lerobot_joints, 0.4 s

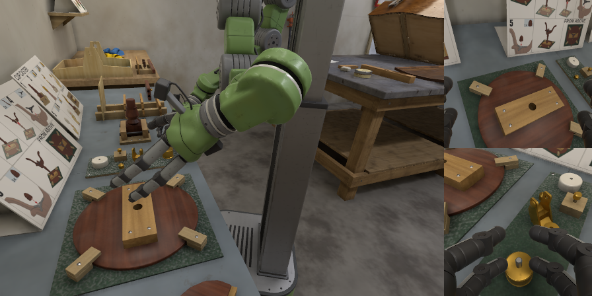R joints -39 -54 57 64 56 -25 37, 319 90 80, 41 70 -58, 86 -51 0, 23, tips 18 -20 147, 18 19 146, -18 19 146, -18 -19 146. L joints 103 -22 43 85 130 -161 88, 208 493 252, 80 -13 -58, -1 -98 21, 126, tips 18 74 147, 18 -74 147, -18 -74 147, -18 74 147. Torso joints 800. Base. Camera 27 859 484, 11 -87 -48, -99 -15 4
{"right_j1.pos": -39.4, "right_j2.pos": -53.6, "right_j3.pos": 56.5, "right_j4.pos": 63.9, "right_j5.pos": 56.0, "right_j6.pos": -24.8, "right_j7.pos": 36.7, "right_grip.pos": 18, "right_thumb_x.pos": 18.4, "right_thumb_y.pos": -19.5, "right_thumb_z.pos": 146.7, "right_index_x.pos": 18.4, "right_index_y.pos": 19.2, "right_index_z.pos": 146.4, "right_middle_x.pos": -18.4, "right_middle_y.pos": 19.3, "right_middle_z.pos": 146.3, "right_ring_x.pos": -18.4, "right_ring_y.pos": -19.2, "right_ring_z.pos": 146.3, "left_j1.pos": 102.7, "left_j2.pos": -21.5, "left_j3.pos": 43.1, "left_j4.pos": 85.1, "left_j5.pos": 129.5, "left_j6.pos": -161.0, "left_j7.pos": 88.2, "left_grip.pos": 100, "left_thumb_x.pos": 18.4, "left_thumb_y.pos": 74.0, "left_thumb_z.pos": 146.6, "left_index_x.pos": 18.4, "left_index_y.pos": -74.1, "left_index_z.pos": 146.5, "left_middle_x.pos": -18.4, "left_middle_y.pos": -74.1, "left_middle_z.pos": 146.5, "left_ring_x.pos": -18.4, "left_ring_y.pos": 74.1, "left_ring_z.pos": 146.5, "t1.pos": 799.8, "forward.pos": 0.0, "left.pos": 0.0, "turn_left.pos": 0.0}

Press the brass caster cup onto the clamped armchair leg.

{"right_j1.pos": -40.0, "right_j2.pos": -50.5, "right_j3.pos": 54.4, "right_j4.pos": 62.0, "right_j5.pos": 56.9, "right_j6.pos": -23.7, "right_j7.pos": 35.4, "right_grip.pos": 18, "right_thumb_x.pos": 18.4, "right_thumb_y.pos": -19.5, "right_thumb_z.pos": 146.6, "right_index_x.pos": 18.4, "right_index_y.pos": 18.7, "right_index_z.pos": 146.7, "right_middle_x.pos": -18.4, "right_middle_y.pos": 18.7, "right_middle_z.pos": 146.5, "right_ring_x.pos": -18.4, "right_ring_y.pos": -18.7, "right_ring_z.pos": 146.5, "left_j1.pos": 102.7, "left_j2.pos": -21.5, "left_j3.pos": 42.9, "left_j4.pos": 85.1, "left_j5.pos": 129.5, "left_j6.pos": -160.9, "left_j7.pos": 88.1, "left_grip.pos": 100, "left_thumb_x.pos": 18.4, "left_thumb_y.pos": 74.0, "left_thumb_z.pos": 146.6, "left_index_x.pos": 18.4, "left_index_y.pos": -74.1, "left_index_z.pos": 146.5, "left_middle_x.pos": -18.4, "left_middle_y.pos": -74.1, "left_middle_z.pos": 146.5, "left_ring_x.pos": -18.4, "left_ring_y.pos": 74.1, "left_ring_z.pos": 146.5, "t1.pos": 800.0, "forward.pos": -0.3, "left.pos": 0.1, "turn_left.pos": 0.0}
